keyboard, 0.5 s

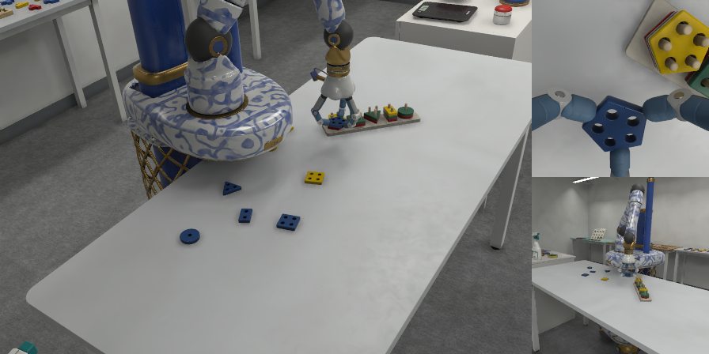R 140 770 1339, -1 100 -1, 99 1 17, 43, tips 0 -30 132, 26 14 132, -26 15 133. Base. Camera 833, -4 57 82, 100 7 0

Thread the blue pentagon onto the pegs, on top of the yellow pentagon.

> d5 f2 w70 e5 x15
